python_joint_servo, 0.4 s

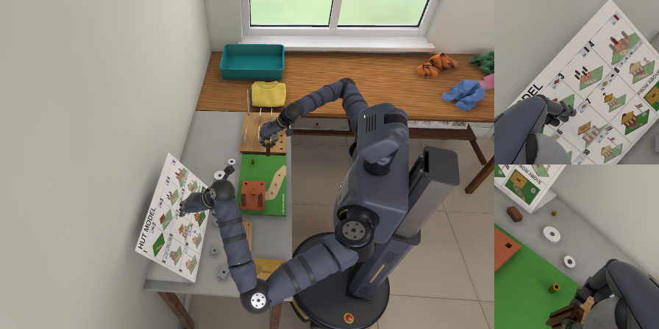R joints 80 70 -76 129 63 -69 47, 475 -232 135, 0 0 -100, 96 26 0, 6, tips 15 31 124, 16 59 125, 6 45 63, -10 42 56, -22 42 51. L joints 75 47 -48 106 59 -97 44, 574 242 243, 0 0 -100, -100 0 0, 96, tips 15 12 123, 21 -106 124, 4 -106 125, -13 -107 122, -28 -104 102. Torso joints 581. Base. Camera 201 717 1187, 24 -59 -77, -94 -33 -4
right.servo_j([1.390, 1.216, -1.331, 2.249, 1.107, -1.205, 0.825])
right.gripper.move(0.006)
right.move_thumb(0.015, 0.031, 0.124)
right.move_index(0.016, 0.059, 0.125)
right.move_middle(0.006, 0.045, 0.063)
right.move_ring(-0.010, 0.042, 0.056)
right.move_little(-0.022, 0.042, 0.051)
left.servo_j([1.310, 0.829, -0.838, 1.849, 1.022, -1.699, 0.763])
left.gripper.move(0.096)
left.move_thumb(0.015, 0.012, 0.123)
left.move_index(0.021, -0.106, 0.124)
left.move_middle(0.004, -0.106, 0.125)
left.move_ring(-0.013, -0.107, 0.122)
left.move_little(-0.028, -0.104, 0.102)
torso.move(0.581)
base.move(0.000, 0.000, 0.000)

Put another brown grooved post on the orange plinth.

right.servo_j([1.414, 0.891, -1.382, 2.160, 0.979, -1.329, 1.035])
right.gripper.move(0.000)
right.move_thumb(0.016, 0.045, 0.120)
right.move_index(0.018, 0.045, 0.120)
right.move_ring(-0.011, 0.042, 0.056)
left.servo_j([1.314, 0.828, -0.836, 1.847, 1.026, -1.703, 0.761])
torso.move(0.578)
